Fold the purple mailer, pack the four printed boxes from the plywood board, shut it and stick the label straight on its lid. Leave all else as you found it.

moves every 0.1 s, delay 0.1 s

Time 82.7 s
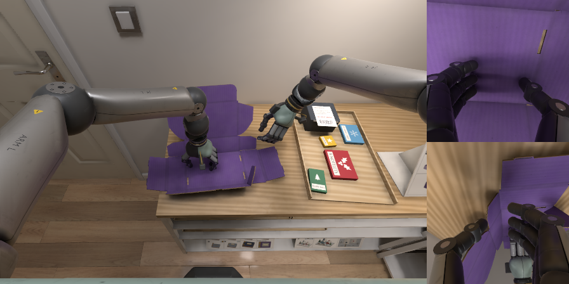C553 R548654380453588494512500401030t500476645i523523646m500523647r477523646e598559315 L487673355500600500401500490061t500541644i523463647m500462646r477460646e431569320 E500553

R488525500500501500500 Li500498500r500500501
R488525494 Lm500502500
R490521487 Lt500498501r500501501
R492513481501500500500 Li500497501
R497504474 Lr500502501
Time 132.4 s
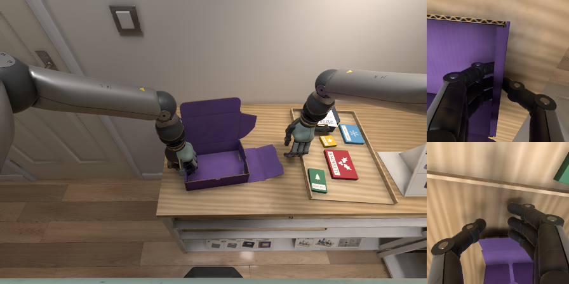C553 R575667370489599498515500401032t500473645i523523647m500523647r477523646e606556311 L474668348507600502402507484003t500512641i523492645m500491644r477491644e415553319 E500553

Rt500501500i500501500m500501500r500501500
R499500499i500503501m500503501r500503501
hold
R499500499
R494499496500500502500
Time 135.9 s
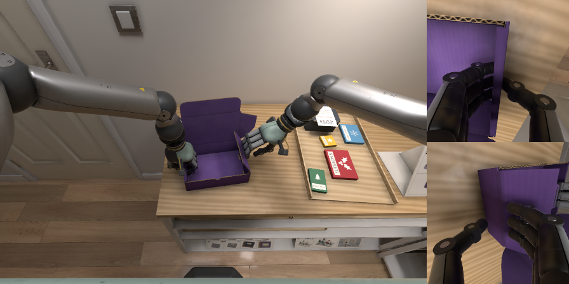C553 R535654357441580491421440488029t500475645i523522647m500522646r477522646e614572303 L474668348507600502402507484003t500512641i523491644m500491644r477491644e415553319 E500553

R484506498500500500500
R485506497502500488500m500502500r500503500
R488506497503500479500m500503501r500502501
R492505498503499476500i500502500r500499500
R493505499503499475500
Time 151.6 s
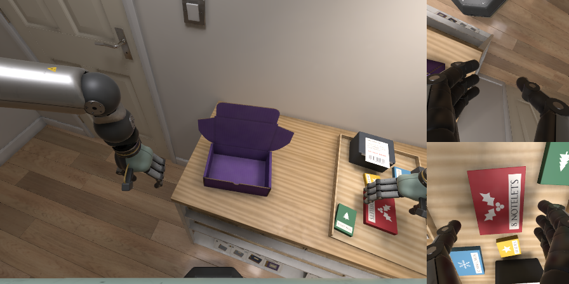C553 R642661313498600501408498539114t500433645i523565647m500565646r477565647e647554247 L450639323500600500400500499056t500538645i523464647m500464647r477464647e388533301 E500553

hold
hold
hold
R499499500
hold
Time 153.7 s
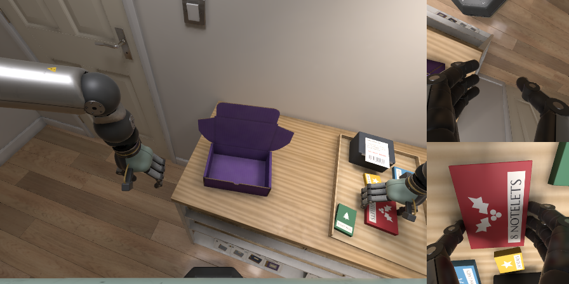C553 R641671315498600501408498539088t500443645i523549646m500549646r477548647e646556253 L450639323500600500400500499056t500538645i523464647m500464647r477464647e388533301 E500553

Rt500505500i500499500m500497500r500499500
Rt500511500i500497500m500495500r500499500
Rt500515500i500495500m500493500r500497500
Rt500514500i500494500r500494500
R499496499t500514500i500491500m500491500r500492500
R499485499
R497473500
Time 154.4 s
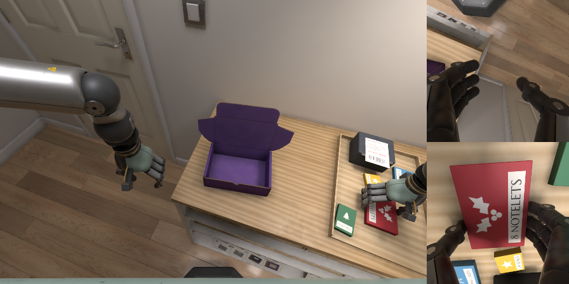C553 R641671315498600501408498539085t500446645i523548646m500548646r477548647e646556253 L450639323500600500400500499056t500538645i523464647m500464647r477464647e388533301 E500553

R490471501i500492500
R481475504
R466482509500498500500
R454488512499497500500
R449491513499497500500
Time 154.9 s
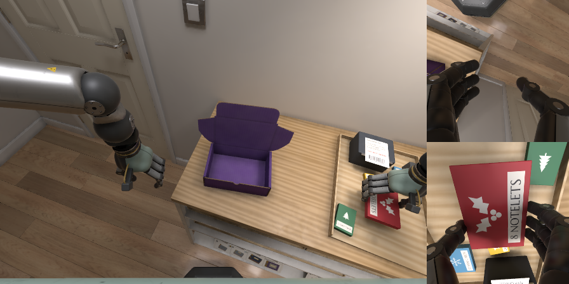C553 R633658318498600502408497538084t500445645i523548646m500547646r477547647e646555251 L450639323500600500400500499056t500538645i523464647m500464647r477464647e388533302 E500553

R448491513500497500500
R448491512500497500500e491495534
R450492512500497500500e488493537 Le502499501
R450492514500497500500
R450493514500497500500
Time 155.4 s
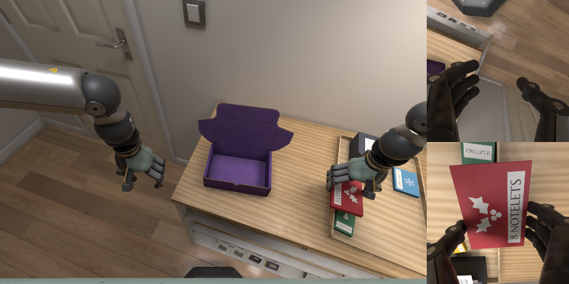C553 R605655325498600501406498533084t500445645i523548646m500547646r477547647e642553267 L450640323500600500400500499056t500538645i523464647m500464647r477464647e389533302 E500553

R449493514500497500500
R450493514500497500500
R449494514500497501500e473496540
R449495514500497501500e469495540
R450495514500497500500
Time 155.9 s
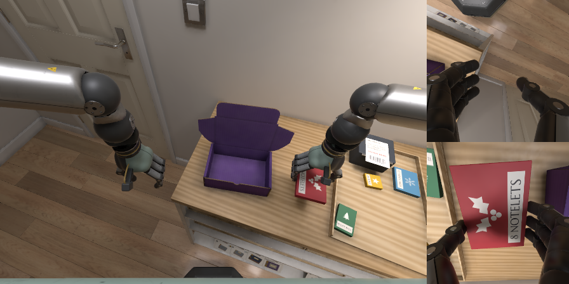C553 R577651333498600501404498527084t500445645i523548646m500547646r477547647e630551288 L450639322500600500400500499056t500538645i523464647m500464647r477464647e389533301 E500553

R450494514500497500500
R450495515500497500500
R450496515501497500500
R450497514501498501500
R450497514500498501500e456498526
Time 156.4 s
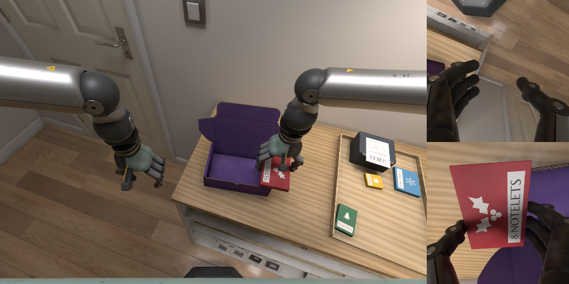C553 R549649341498600501402498522084t500445645i523548646m500547646r477547647e610550308 L450639322500600500400500499056t500538645i523464647m500464647r477464647e389532301 E500553

R452498515500497500500e451488525
R457500516501497500500e454490520
R474509514
R490517512
R500525508
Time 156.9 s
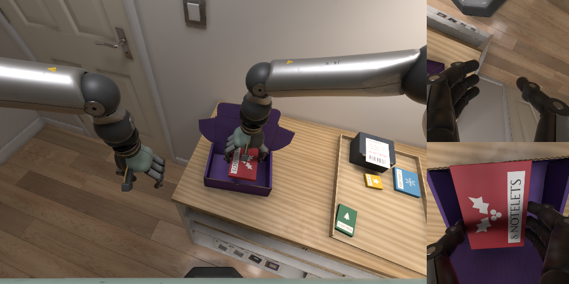C553 R526650349498600501402498518084t500445645i523548646m500547646r477547647e589549319 L450640322500600500400500499056t500538645i523464647m500464647r477464647e390533301 E500553

R502531504
R502532501
R501530501
R501524502
R501517502500499500500
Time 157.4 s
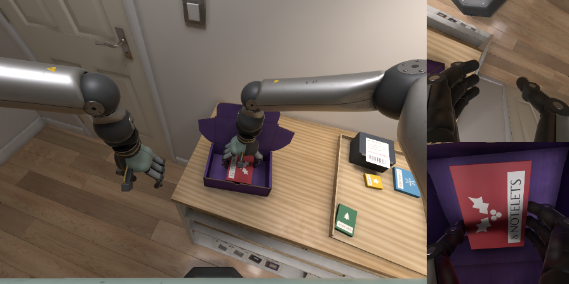C553 R526667352498600501402498518084t500445645i523548646m500547646r477547647e584559320 L450639322500600500400500499056t500538645i523464647m500464647r477464647e389532301 E500553

R501507502
R501501500
hold
hold
hold
hold
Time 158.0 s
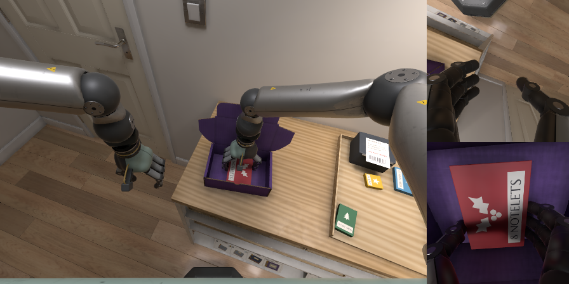C553 R526671353498600501401498517084t500445645i523548646m500547646r477547647e582562320 L450639322500600500400500499056t500538645i523464647m500464647r477464647e389532301 E500553

R501499499
R502499499
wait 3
Rt500507501i500496500m500496500r500497500
Rt500499500i500500501m500500501r500500501
Ri500501500m500501500r500501500
Ri500501500m500501500r500501500
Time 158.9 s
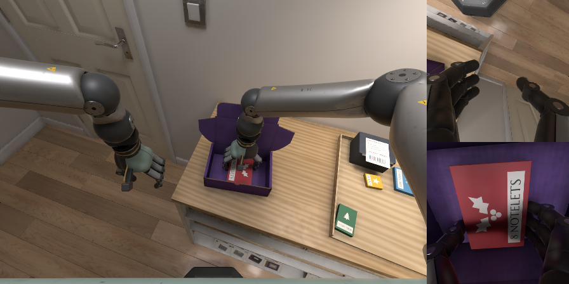C553 R526672353498600501401498517087t500444645i523549647m500548647r477548647e583562320 L450639322500600500400500499056t500538645i523464647m500464647r477464647e389532301 E500553

Rt500499500
Ri500501500m500501500r500501500
Rt500496500i500505500m500505500r500505500
Rt500493500i500508500m500509500r500509500
Rt500492500i500511500m500511500r500512500
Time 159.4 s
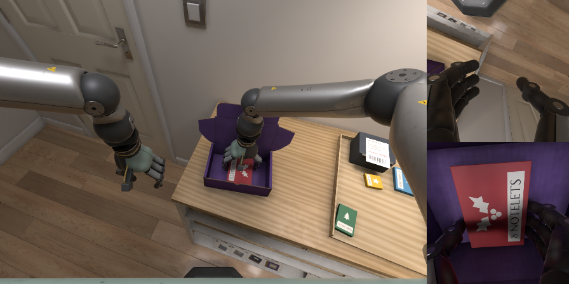C553 R526671353498600501401498517092t500441645i523552647m500551647r477551647e583562320 L450639322500600500400500499056t500538645i523464647m500464647r477464647e389533301 E500553

Rt500491500i500511500m500512500r500512500
Rt500491500i500512500m500512500r500512500
Rt500492500i500510500m500510500r500510500
Rt500495500
Rt500498500
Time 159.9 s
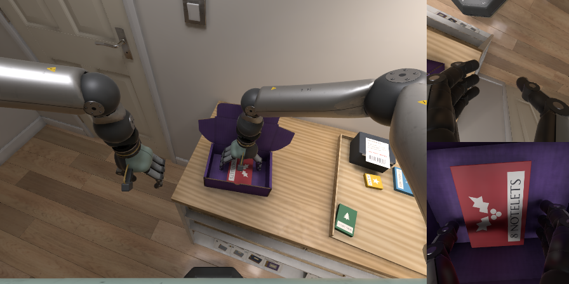C553 R526671353498600501401498517120t500430645i523568647m500568647r477568647e583562320 L450639322500600500400500499056t500538645i523464647m500464647r477464647e389533301 E500553

hold
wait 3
R501498499
hold
R500491499
R500478499
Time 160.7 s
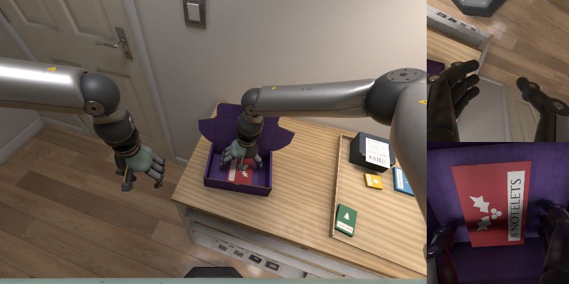C553 R526671353498600501401498517125t500428645i523570647m500570647r477571647e583562320 L450639322500600500400500499056t500538645i523464647m500464647r477464647e389533301 E500553

R500468499
R501466498
R502466498
R503468498
R514475495500497500500
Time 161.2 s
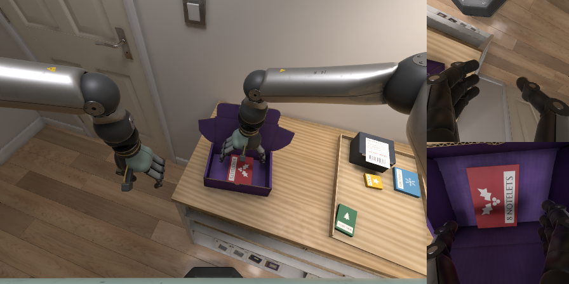C553 R526657353498600501401498517125t500428645i523570647m500570647r477570647e587553319 L450639322500600500400500499056t500538645i523464647m500464647r477464647e389533301 E500553

R531486488500492500500
R544493484500489500500
R550497482499488500500e540492480
R552498482499488500500e539492477
R552498483500487500500
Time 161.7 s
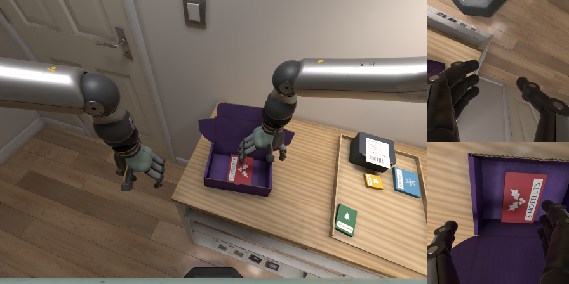C553 R544648347498600501400498502125t500428645i523570647m500570647r477571647e603547312 L450639322500600500400500499056t500538645i523464647m500464647r477464647e389533301 E500553

R553497484500486500500
R553497484500487500500
R553497485500488500500
R553498486500487500500e529497467
R553497487500487500500e524497468
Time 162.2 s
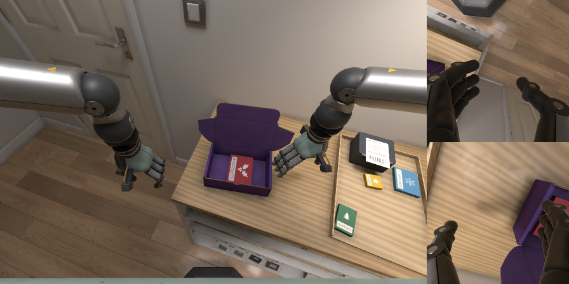C553 R573647339498600500403498477125t500428645i523570647m500570647r477571647e625546294 L450639322500600500400500499056t500538645i523464647m500464647r477464647e389533301 E500553

R553497488500487500500e523499467
R553497488500487499500
R554497489500487499500
R553498490500486500500
R553498491500486500500
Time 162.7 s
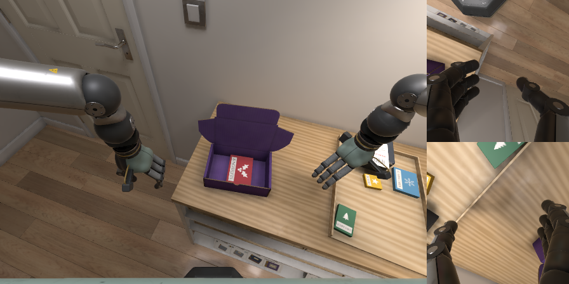C553 R603647333498600500411498454125t500428645i523570647m500570647r477571647e638546275 L450640322500600500400500499056t500538645i523464647m500464647r477464647e389533301 E500553

R553499493500486499500
R554499494500486499500
R553501495500486500500
R553503496501487500500
R553505498501487499500e499499502 Le501500500
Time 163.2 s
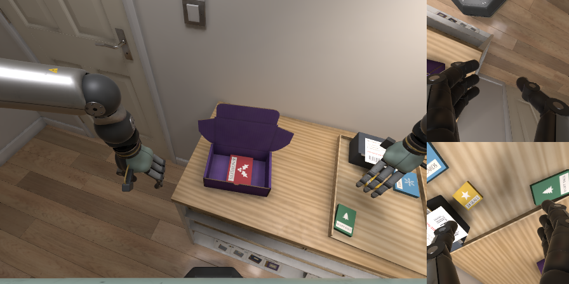C553 R634647330498600499427497432125t500428645i523570647m500570647r477571647e643549263 L450640323500600500400500499056t500538645i523464647m500464647r477464647e389533302 E500553

R554507501500486499500e497500511
R552510505501486499500e494504518
R549516507500486499500e491510528
R545519510500487499500e486517536
R538522512501489499500e482522538
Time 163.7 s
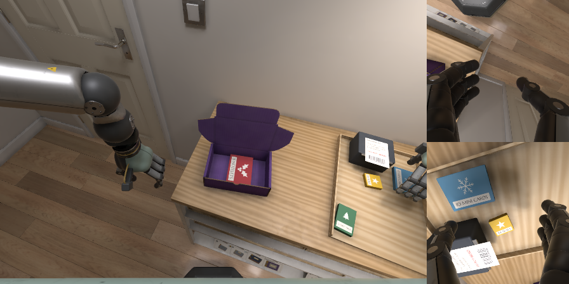C553 R663652332498600498447498416125t500428645i523570647m500570647r477570647e641551269 L450639323500600500400500499056t500538645i523464647m500464647r477464647e389532301 E500553

R532522512501490499500
R518512507501494499500
R505502502501498499500
hold
hold
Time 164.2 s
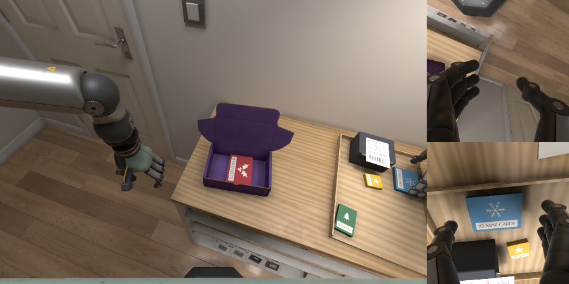C553 R677661336499600498459498409125t500428645i523570647m500570647r477570647e633559283 L450639322500600500400500499056t500538645i523464647m500464647r477464647e389532301 E500553

hold
R499499500
R499503501t500505500i500498500m500497500r500498500
R498513503t500506500i500496500m500496500r500496500
R498520503t500506500i500496500m500496500
